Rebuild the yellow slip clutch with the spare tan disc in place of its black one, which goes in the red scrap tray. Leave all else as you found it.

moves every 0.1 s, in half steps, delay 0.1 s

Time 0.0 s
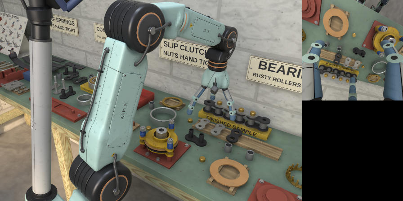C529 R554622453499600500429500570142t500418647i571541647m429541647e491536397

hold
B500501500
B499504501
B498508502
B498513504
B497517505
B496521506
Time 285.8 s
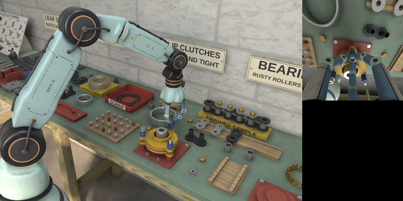C529 R522648476500600500543499410011t500487646i512506646m488508646e449548443

R500500500500614500500
R498500499500612500500
R498500499500614500500
R498500499500606500500
R500500500500566500500
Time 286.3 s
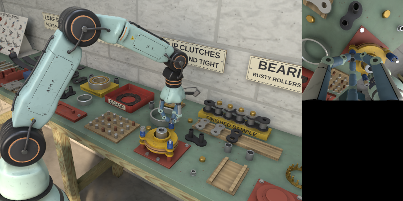C529 R522648475500600500432500426011t500486646i512506646m488507646e449548443

R500500500500524500500
hold
hold
R500500500500498500500t500509495i488494494m510492494
R500500500500488500500t500503498i496498498m504497498
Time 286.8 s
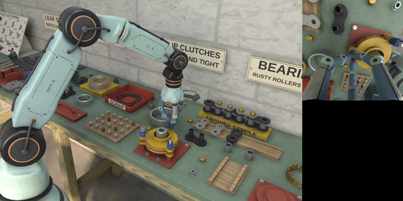C529 R522648475500600500419500441011t500486646i512506646m488507646e449548443

R500500500500448500500t500499500i501500500m499501500
R500500500500406500500t500497500i503501500m498502500
R500500500500386500500t500495500i504502500m496503500
R500500500500382500500t500494500i506503500m495503500
R500500500500382500500i505503500
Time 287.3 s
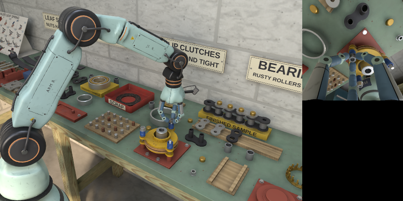C529 R521648475500600500489500401022t500480646i516509647m484510646e449548443

R500500500500382500500t500499500i503502500
R500500500500382500500i500501500
R500500500498382499500
R500500500498382499500
R500500500500384500500
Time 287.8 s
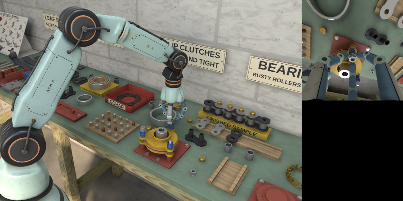C529 R521648475500600499578499438027t500479646i519511647m481511646e449548443

R500502500500384500500
R500502500500384500500
R499500502499382502500
R500500500497382501500
R500500500498382499500
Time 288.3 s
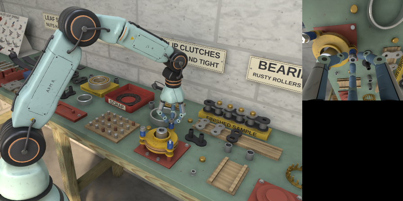C529 R521649476500600500591500542027t500479646i518511647m481511646e449548443

R500500500500382500500
R500500500500382500500
R500500500500382500500
R500500500500382500500
R500500500498382499500
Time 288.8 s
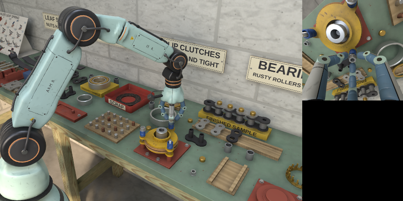C529 R521649476500600500502500600027t500479646i518511647m481511646e449548443

R500500500498382499500
R499500502498392499500
R500500500500432500500
R500500500500476500500
hold
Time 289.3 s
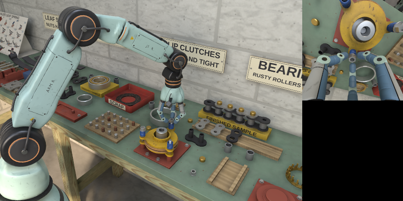C529 R521649476500600500426500567027t500479646i518511647m481511646e449548443

hold
R500500500500450500500t500504500i496497500m504498500
R500500500500404500500
R500500500500410500500t500504501i496497500m504498500
R500502500498436499500t500504501i495498500m504497500
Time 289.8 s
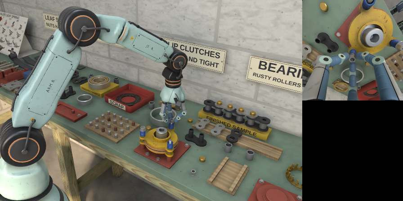C529 R521649476500600500404500529020t500482646i515509647m484509647e449548443

R500502500500486500500t500504500i495498500m504497500
R500500500500534500500t500501500i495497500m504497500
R500500500500564500500t500502499i498499499m501500499
R500500500500578500500t500507497i493496496m507496496
R500500500502594501500t500512494i486494492m512492492
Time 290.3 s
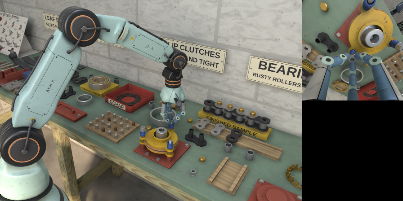C529 R521649476500600500410501543014t500484647i513506647m487508647e449548443

R500500500502606501500t500515493i482492489m516489490
R500500500500610500500t500514493
R500500500500612500500
R500500500500612500500
R500500500500612500500i484492491
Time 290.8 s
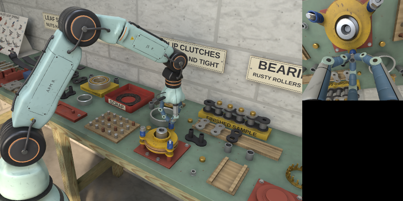C529 R521649476500600500499500600011t500486646i511506646m488508646e449548443

R500500500500610500500
R500500500501612498500
R500500500501612498500
R500500500502614501500
R500500500502612501500
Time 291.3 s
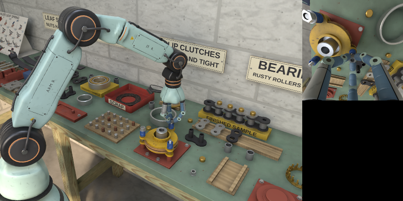C529 R521649476500600500581500559011t500486646i511506646m488508646e449548443

R500500500500610500500i484493491m515488490
R500500500500612500500
R498500499500612500500
R498500499501612498500
R498500499501610498500
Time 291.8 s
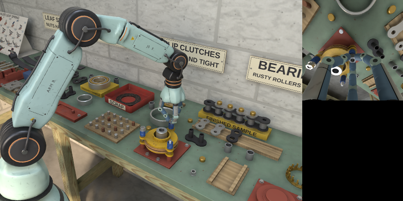C529 R522649476500600500586499449011t500486646i511507646m488507646e449548443

R498500499502612501500
R498500499502612501500
R498500499500612500500
R498500499500610500500
R498500499502612501500
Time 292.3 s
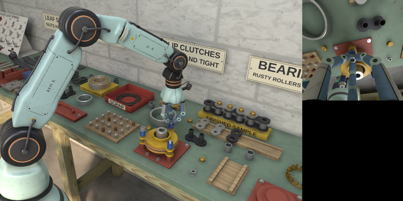C529 R522649476500600500498500400011t500486646i511507646m488507646e450548443

R498500499502612501500
R497500501500612500500
R497500501500602500500
R497500501500564500500
hold
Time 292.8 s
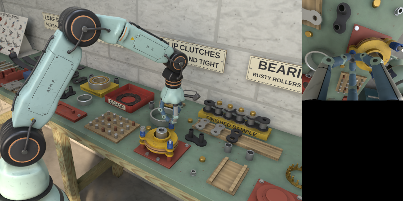C529 R522649475500600500422500438011t500486646i511507646m488507646e449548443

hold
hold
Rt500507497i492496496m508494495
R499500502500488500500t500501500i499500500m501500500
R499500502500446500500t500498500i502501500m498501500
R499500502500404500500t500496500i503502500m497502500
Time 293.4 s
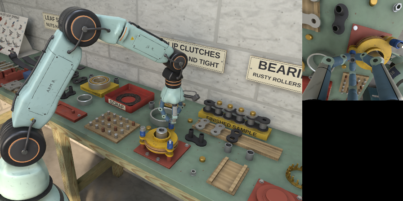C529 R522649476501600500430500428015t500485647i513508647m486507647e449548443

R500500500500384500500t500494499i506502499m495503499
R500500500500382500500t500494499i506502499m495503500
R500500500499384502500t500497500m497502501
R500500500497382501500i502501500
R500500500500382500500i500500501
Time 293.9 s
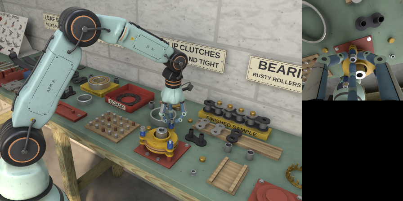C529 R521649476500600500522500402027t500478646i519511646m481511647e450549443

R500500500500382500500
R500500500500382500500
R500500500500382500500
R500500500500384500500
R500500500498384499500
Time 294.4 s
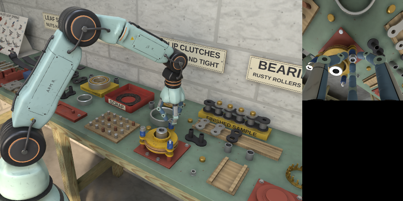C529 R521649476500600500599500487027t500478647i519511647m481511647e449548443

R500500500498382499500
R500500500500384500500
R500500500499384502500
R500500500497382501500
R500500500498384499500
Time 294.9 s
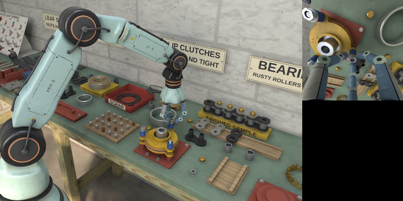C529 R521649476500600500564500577027t500478647i519511647m481511647e449548443

R500500500500382500500
R500500500500380500500
R500500500500384500500
R500500500498384499500
R500500500498390499500
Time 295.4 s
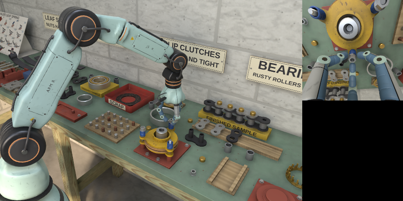C529 R521649476500600500460500592027t500478647i519511647m481511647e449548443

R500500500500430500500
R500500500500476500500
hold
hold
R500500500500452500500t500505500i495497500m505497500
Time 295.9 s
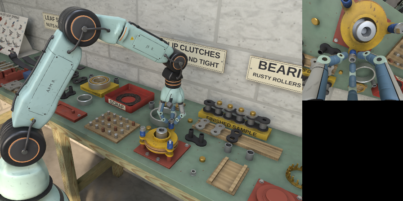C529 R521649476500600500426500567027t500478647i519511647m481511647e449548443

R500500500500408500500
R500500500500424500500t500505500i495497500m506497500
R500500500500464500500t500505500i495497500m506497500
R500500500500506500500t500505500i495497500m506497500
R500500500500542500500t500502499i498499499m503498498
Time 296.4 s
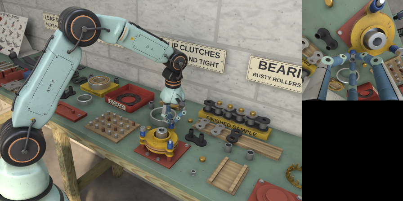C529 R521649476500600500403500524014t500484647i513508648m487508648e449548443

R500502500500566500500t500506497i492495495m509495495
R500502500500580500500t500511494i485493491m514491491
R500500500500594500500t500514493i482491489m516488489
R500500500500602500500t500513493i483492490m514489490
R501500498500606500500
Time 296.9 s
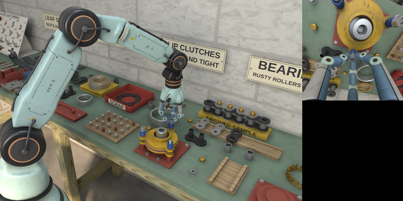C529 R521649476501600500443500582011t500485647i512506647m490507646e449548443

R501500498502608501500
R500500500502608501500
R500500500500610500500
R498500499500608500500
R498500499500608500500
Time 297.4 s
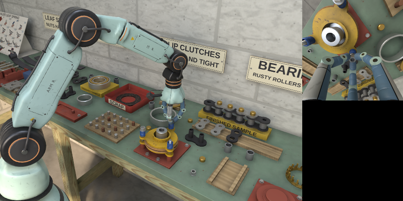C529 R522649476500600500540500592011t500486646i512506647m489507646e450549443

R500500500502608501500
R500500500502610501500
R498500499500610500500
R498500499500608500500
R500500500502608501500i483492490m514488491
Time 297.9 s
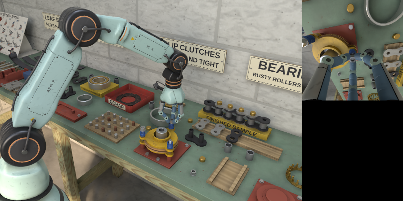C529 R522649476500600500599500513011t500486646i512506647m489507646e450549443

R500500500502608501500
R499500502500610500500
R499500502500608500500
R499500502503610499500
R500500500503610499500
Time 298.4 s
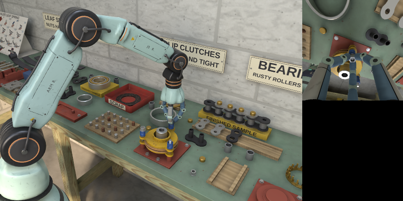C529 R522649475500600500562500422011t500486646i512507647m489507646e450549443

R500500500500608500500
R499500502500608500500
R499500502503608499500
R500500500503610499500
R500500500500608500500m513487491
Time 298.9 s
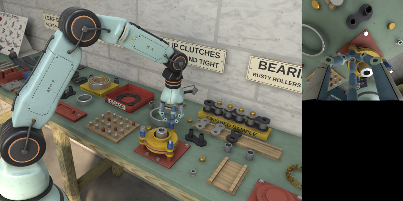C529 R521649475500600500466500406011t500486646i512507647m489507646e450549443

R500500500500602500500
R500500500501562498500
hold
R501500503500504500500
hold
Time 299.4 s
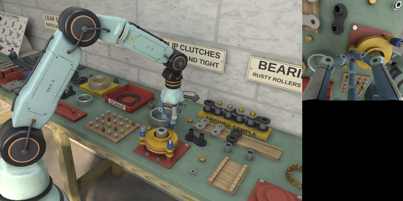C529 R521649475500600500419500441011t500486646i512507646m489506646e449548443

hold
R500500500500496500500t500510495i487494492m511491493
R500500500500486500500t500503499i495498498m504497498
R502500501500448500500t500499500i501501500m499501500
R500500500501406498500t500497500i503501500m498502500
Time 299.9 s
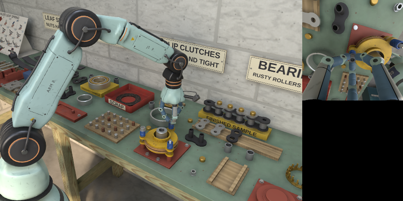C529 R521649475500600500430500428014t500485647i512508647m487506647e450549443

R500500500501386498500t500495500i504502500m497503500
R500500500498382499500t500493500i506502500m495504500
R500500500498382499500t500496500i506502500m495504500
R500500500500384500500t500499500i503501500m497502500
R500500500500382500500m499501500
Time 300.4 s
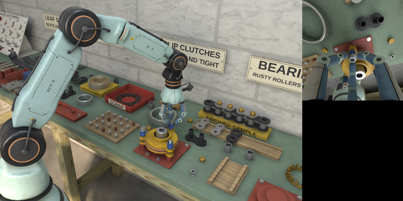C529 R521649476501600500522500402027t500478647i519511647m481511647e449548443

R500500500498382499500
R500500500497384501500
R500500500499382502500
R500500500500380500500
R500500500500382500500
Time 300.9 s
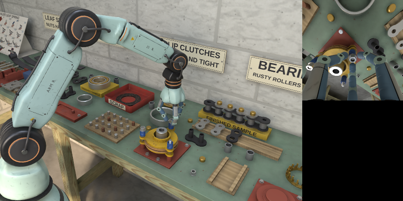C529 R521649476500600500597500477027t500479647i519511647m481511647e450549443

R500500500500382500500
R500502500498382499500
R500500500498384499500
R500500500499382502500
R500500500499382502500
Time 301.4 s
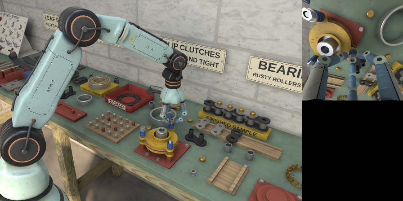C529 R521649476500600500564500577027t500479647i519511647m481511647e449548443

R500500500498382499500
R500500500498380499500
R500500500500380500500
R500500500500382500500
R500500500500392500500
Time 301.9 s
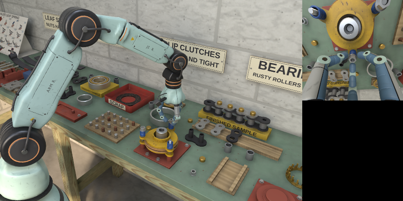C529 R521649476500600500459500591027t500479647i519511647m481511647e450549443

R500500500500432500500
R500500500500474500500
hold
hold
R502500501500452500500t500505500i495497500m505497500
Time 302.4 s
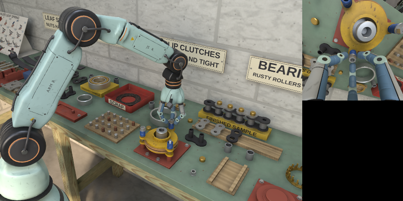C529 R521649476500600500425500567027t500479647i519511647m481511647e450549443

R502500501498408499500
R500500500498424499500t500505500i495497500m505497500
R499500502500462500500t500505500i495497500m505497500
R500500500500504500500t500505500i495497500m505497500
R500500500500540500500t500500499i499499499m505497499
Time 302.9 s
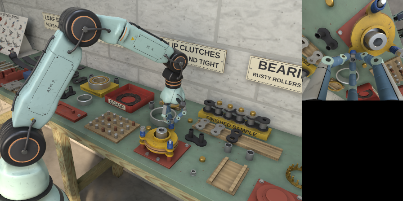C529 R522649476500600500403500523015t500485647i514508648m487508647e450549443

R500500500500564500500t500504498i494497497m506497497
R500502500502578501500t500509495i487494493m511493493
R500500500502592501500t500511495i486494492m511491492
R500500500500604500500i486494492m511491492
R500500500500608500500t500512494i485493491m513490491
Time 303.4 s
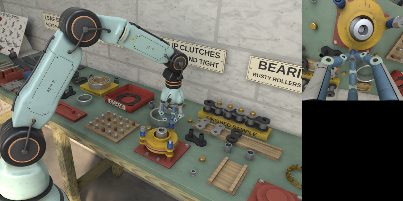C529 R522650476500600500450500586012t500486646i513506647m489507647e450549443

R500500500500610500500t500513494i484492491m515490491
R500500500500610500500i483492490m515489490
R500500500500608500500
R500500500501610498500
R500500500501608498500
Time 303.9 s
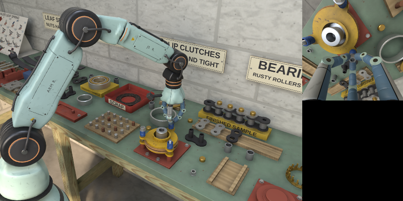C529 R522650476500600499548500588011t500486646i512506646m489507646e450549443

R500500500502610501500
R500500500502608501500
R500500500500608500500
R500500500500608500500
R500500500503610499500
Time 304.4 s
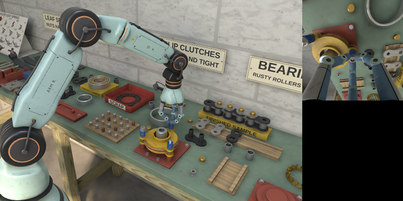C529 R522650476500600499600500505011t500486646i512507646m488507647e450549443

R500500500503610499500
R499500502500610500500
R499500502500608500500
R500500500500610500500
R500500500500610500500
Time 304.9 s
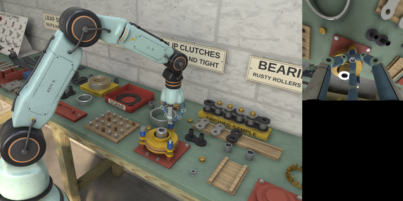C529 R522650476500600500554500416011t500486646i512507646m488507647e450549443

R500500500501608498500
R500500500501606498500
R500500500502608501500
R500500500502610501500
R500500500500610500500t500513493i484491491m515488489
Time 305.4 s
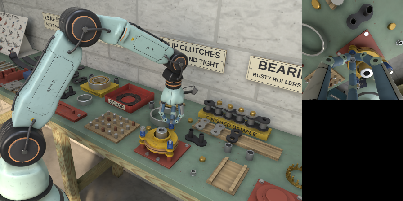C529 R522650476500600500466500406011t500486646i512507646m488507647e450549443

R500500500500602500500
R502500501500564500500
R500500500500522500500
hold
hold
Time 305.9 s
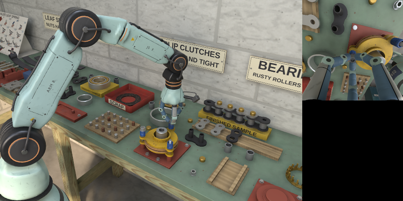C529 R521650476500600500419500441011t500486646i512507646m488507646e450549443

R500498500500498500500t500510496i488493494m512491493
R500498500500488500500t500503499i496498498m504497498
R500500500500450500500t500499500i501500500m499501500
R502500501498410499500t500497500i503501500m498502500
R499500502498392499500t500495499i504502499m496503499
R500500500500386500500t500494499i506503499m495504499
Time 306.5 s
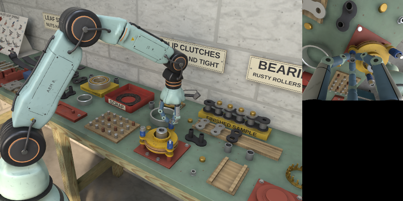C529 R522650476500600499455500411017t500483647i514509647m485508647e450549443

R500500500500386500500t500496500i505502500
R500500500500388500500i503501500
R500500500500388500500m499500500
R500500500500386500500
R500500500497386501500
